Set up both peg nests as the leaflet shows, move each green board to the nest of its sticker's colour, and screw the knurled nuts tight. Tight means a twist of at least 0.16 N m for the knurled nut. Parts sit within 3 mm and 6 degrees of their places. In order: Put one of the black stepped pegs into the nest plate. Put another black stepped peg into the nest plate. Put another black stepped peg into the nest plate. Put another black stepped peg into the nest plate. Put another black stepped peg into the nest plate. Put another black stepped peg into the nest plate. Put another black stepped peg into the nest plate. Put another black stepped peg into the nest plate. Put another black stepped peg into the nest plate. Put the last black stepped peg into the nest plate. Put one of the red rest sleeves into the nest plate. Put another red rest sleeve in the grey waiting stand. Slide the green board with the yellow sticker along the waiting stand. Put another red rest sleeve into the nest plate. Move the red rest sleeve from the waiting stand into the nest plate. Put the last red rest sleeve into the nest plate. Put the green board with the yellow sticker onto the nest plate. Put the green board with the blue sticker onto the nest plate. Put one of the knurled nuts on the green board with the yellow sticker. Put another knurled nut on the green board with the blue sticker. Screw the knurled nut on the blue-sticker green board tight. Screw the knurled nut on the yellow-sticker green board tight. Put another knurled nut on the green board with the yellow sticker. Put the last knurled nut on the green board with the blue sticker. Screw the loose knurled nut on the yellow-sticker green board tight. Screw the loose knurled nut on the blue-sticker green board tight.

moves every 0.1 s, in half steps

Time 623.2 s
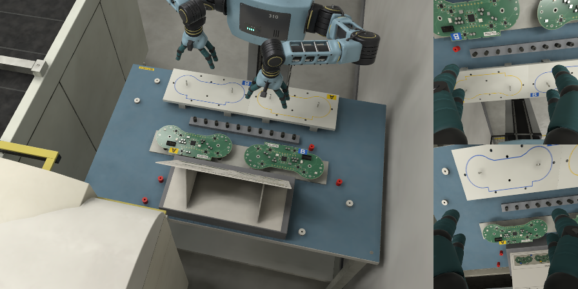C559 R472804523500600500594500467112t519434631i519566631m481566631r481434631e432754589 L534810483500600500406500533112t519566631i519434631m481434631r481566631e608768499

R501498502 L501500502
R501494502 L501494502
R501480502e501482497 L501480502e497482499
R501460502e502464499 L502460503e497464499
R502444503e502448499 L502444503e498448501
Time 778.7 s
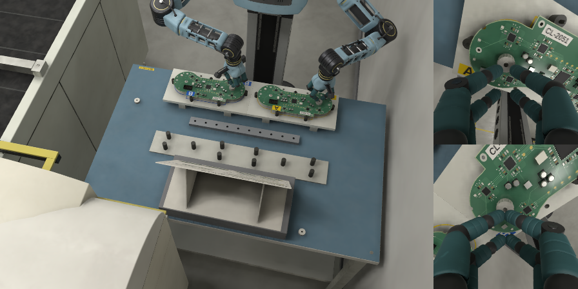C559 R508856537507600506441499580000t519493628i519505628m481505628r481493628e440794575 L590856519499600509402500482004t519511630i519491630m481488630r481512630e648818562

R500518500499508498500t500496502i500507503m500506503r500494503 L499516503500508500500t500495498i500508497m500509497r500491497e504494499
R502518496499550498500t500494503 L507518503500550500500t500502501i500496501m500499501r500501501e508486497
R504512488498598501500m500507503r500494503 L513512501500598500500i500496501
R503508483500636500500 L520508498500636500500t500504502i500494502
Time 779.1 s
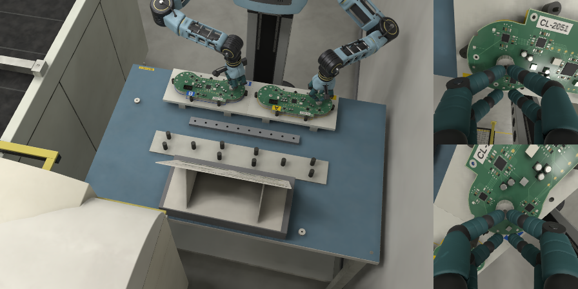C559 R509858536508600503466500594001t518491629i519509629m481511631r481488631e440795575 L591858519501600508401500511001t519509629i519492629m481489630r481512630e649816562

R501508477500656500500t500495502i500505502e501512502 L523508494502656499500t500505502i500494502
R496508476502664499500t500494503i500506503e499510503 L519508489502664499500t499506503i500493503
R490508478502666499500t501493503i500507503e499510503 L517508486503666498500i500493503
R485508481501668497500e498510504 L512508482503668498500t499507503i500492503
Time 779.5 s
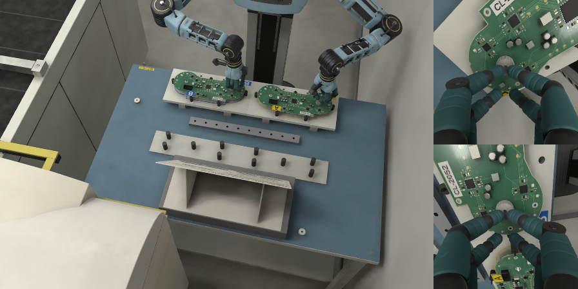C559 R508857532507600496549500587003t518491630i519509630m481512631r481488631e440797575 L595858517507600504444501583002t519509630i519491630m481488631r481513631e651812561

R481510484499668498500t501492503i500508503 L508508480503668498500t500508503i500491503
R477510487499668498500t501492503i500508503 L502508479501668497500t500509503
R474510494499668498500t501491503i500501500 L497508478501668497500i500490503
R473510499499668498500i500497499 L491508480501668497500t500510504i500490504
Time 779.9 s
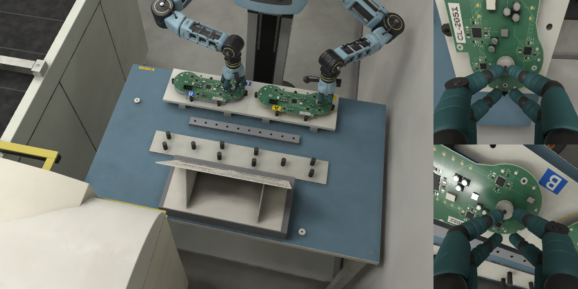C559 R505857529501600491599500515010t518490630i519516632m481512631r481488631e440798575 L595858513507600497530501595004t519510630i519490630m481488631r481513631e652810560

R472510505499668498500t501490504 L486508483501668497500t500510504i500490504
R474510511500668500500e501516504 L483508485501666497500t500511504i500490504
R475510517500668500500t501489504 L480508489499666498500i500499500
R480510521500666500500 L479510495499668498500t500511504i500505498
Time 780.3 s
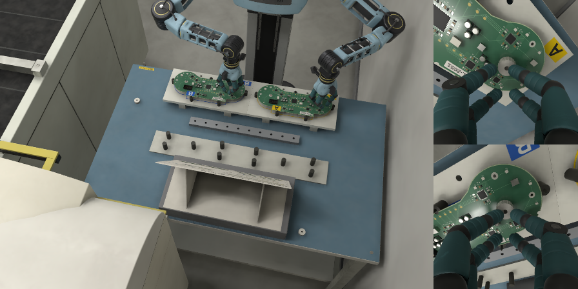C559 R501857530494600494573500432007t519490630i519513631m481512631r481488631e441801576 L592858510503600493593500537013t519511630i519482633m481488631r481513631e652808559

R485510525500666500500t501488504 L478510500497668499500t499511504
R491510526498666501500 L479510505497668499500t499512503
R495510528499668503500t501487504e503524505 L480510509497668499500t499512503i500502499
R502510528501668502500 L482510512498668501500
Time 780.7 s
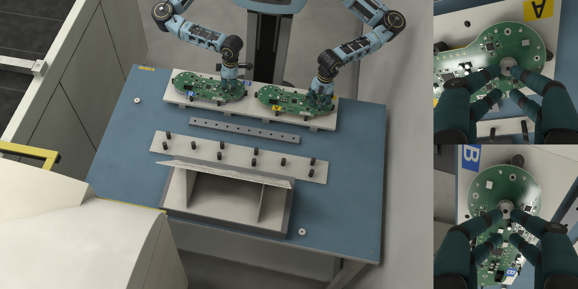C559 R500858534492600500493500400011t519486632i519513631m481512631r481488631e441804577 L588857511496600493587500450010t518513631i519487631m481488631r481513631e653806559

R508510526501668502500t500487504 L486510515498668501500
R513506523501666502500t499500500 L491510518499668503500
R516506520501666502500t499508497 L494510519499668503500t500510504
R520506515503666501500t500509497e509528506 L498510521499668503500
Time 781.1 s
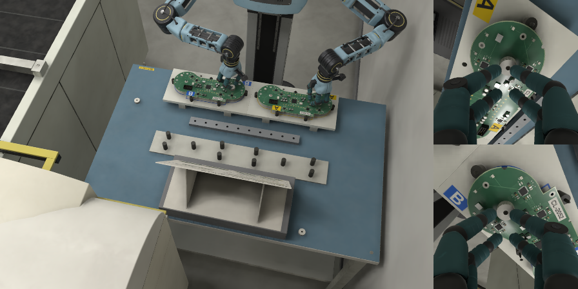C559 R502858538495600506418500443013t519483632i519513631m481512631r481488631e442809578 L587857514492600499515500401009t518513631i519487631m481488631r481513631e653805559

R521506512503660501500t500506498 L500510522501660502500t501510504
R516506509503618501500 L501510516501618502500
R511506505503570501500t500503499
Ri500500501 L498510504502530503500
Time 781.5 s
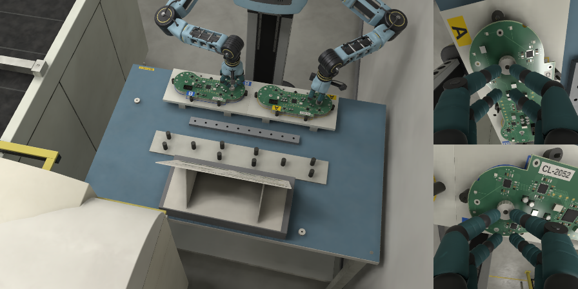C559 R504858538500600508400500500010t519486631i519513631m481512631r481488631e443812578 L587857516493600503457500410009t519512631i519487631m481488631r481513631e653805559

R501506502t500503499
hold
Lt499512503
R498504501502492499500 L497508499501494502500
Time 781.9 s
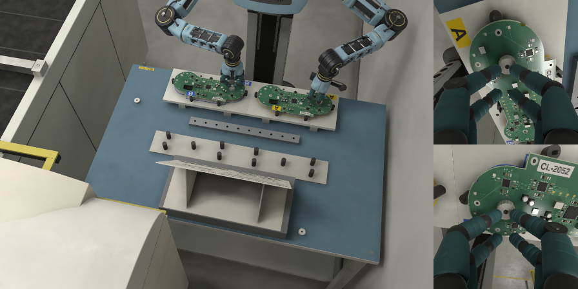C559 R505858538500600508400500503008t519488631i519513631m481512631r481488631e443812578 L587857517493600503454500411009t519512631i519487631m481488631r481513631e653805559

R491496501502450499500 L495500493501452502500
R484488499502402499500 L495490486501406502500e502492499
R481486494500364500500t499500501 L496484481501366502500t500499500e502492499
R480488492500344500500 L501484480501348502500t500492498
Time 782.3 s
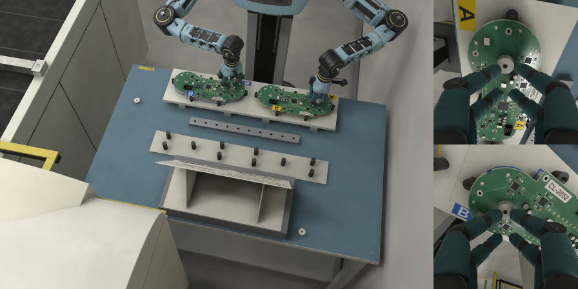C559 R502857537496600507411500455008t518489631i519513632m481512631r481488631e442810578 L587857514492600500501500400018t518521634i519487631m481488631r481513631e653804559

R482492491500338500500t500499501 L506492484500342500500t500491497
R485496486500336500500t500499500 L510496483500338500500t500494498
R489500481500336500500e494468492 L514498485500338500500t500497499
R494500477500336500500 L517500486500338500500
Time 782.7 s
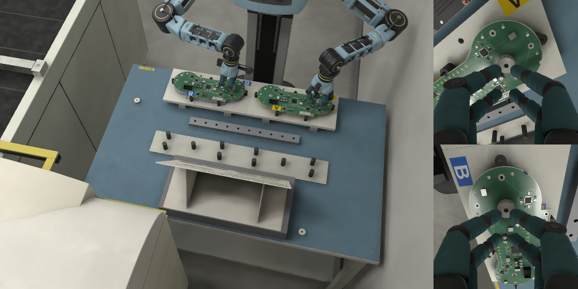C559 R500856535492600503468500405009t518488631i519513632m481512631r481488631e441806577 L588856511494600494570500428010t518513631i519487631m481488631r481513631e653804559

R500500478500336500500 L519500492500338500500
R504500481500336500500 L520500498498338501500
R509500482500336500500 L521498502499338498500
R513500484500334500500 L522500507499338498500
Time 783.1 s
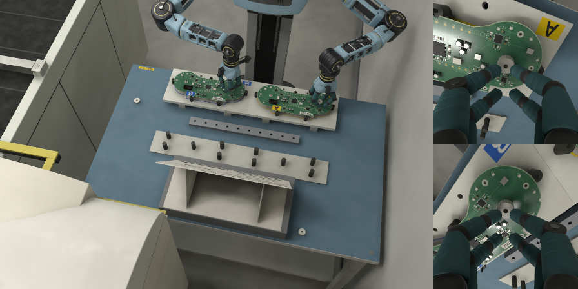C559 R501856531493600495562500421009t518488631i519513632m481512631r481488631e441802576 L592856510501600492598500518010t518513631i519487631m481488631r481513631e653806560

R516498489498334501500e498480497 L520500511500336500500
R519498492500334500500e496480498 L517500515500336500500
R522498497500336500500e496480498 L514498520500336500500
R523500501500336500500e499482496 L511498524499338498500
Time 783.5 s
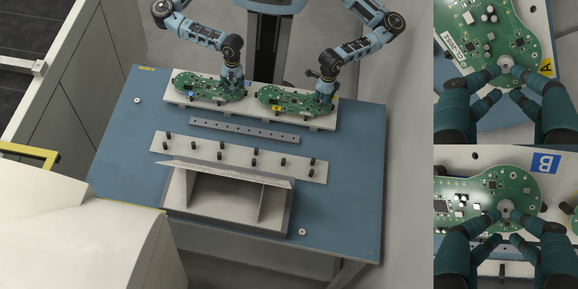C559 R504856530500600492600500499009t518488631i519513632m481512631r481488631e440799576 L595856512507600496549500587010t518513631i519487631m481488631r481513631e652808560

R523500509499336498500 L505498525499338498500
R521500512499336498500 L501500526500338500500
R517500518499336498500 L495500525500338500500
R514498520500336500500 L490500524500338500500
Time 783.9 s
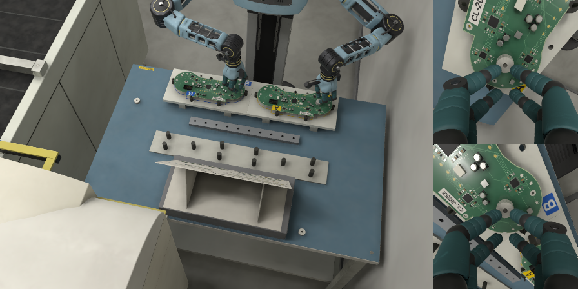C559 R508856531507600495564500577009t518488631i519513632m481512631r481488631e440797576 L595856516508600503464500593010t518513631i519487631m481488631r481513631e652810560

R509498523500334500500 L486500522502338499500e491518501
R504498524500334500500 L482500517500338500500e491516501
R500500524499334498500 L480500514500338500500
R495502525499344498500 L478500510500346500500
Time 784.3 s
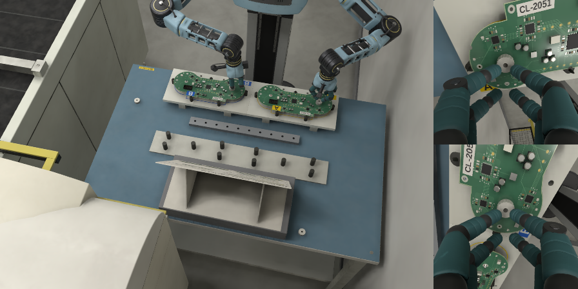C559 R509856535508600502481500598009t518488631i519513632m481512631r481488631e440796575 L593856518503600508405500533010t518513631i519487631m481488631r481513631e651813561

R495510521500384500500 L483508507500386500500
R496518512500440500500 L491518504502440499500
R500518500500520500500e503504498 L504518502500520500500
R504512488500588500500e502504499 L512512499500588500500
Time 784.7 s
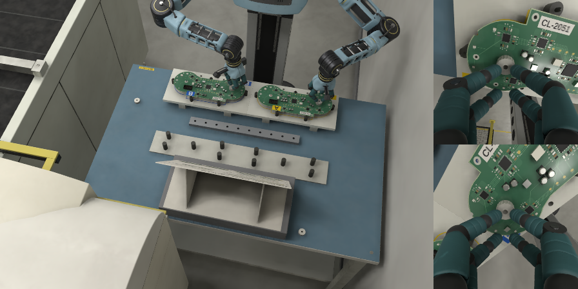C559 R508858536507600504454500589009t518488631i519513632m481512631r481488631e440796575 L591858519500600509400500506010t518513631i519487631m481488631r481513631e650815561

R503508483500636500500i500500499 L518506495500634500500
R500508478502658499500t501499500 L520506491500656500500
R494508477502666499500 L517504486502664499500
R490508478501668497500 L515504483502668499500i500501501
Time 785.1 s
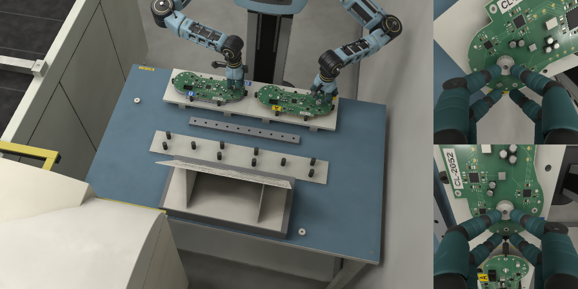C559 R509858532508600497533500594009t518488630i519513631m481512631r481488631e440797575 L595858517506600505435500576010t518513631i519487631m481488631r481513631e651812561

R485506481500668500500 L508504480501668497500
R480506485499668498500t501499501e499508503 L504504478500670500500
R477506491499668498500 L497504478500670500500
R475506495499670498500i500500501 L492504478500670500500t501499500
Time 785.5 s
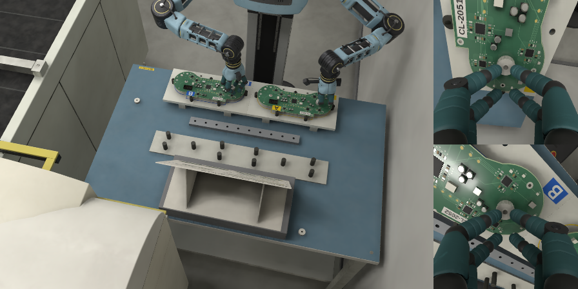C559 R506858530502600492594501534009t518488630i519513631m481512631r481488631e440799576 L596858513508600498519500598009t518513631i519488631m481488631r481513631e652810560

R474506501499670498500 L488504482499668498500
R473506507499670498500t501499502 L483504485499668498500
R476506511500668500500 L480504489499668498500
R478508518500668500500i500499500e504518502 L477504491499670498500i500499501
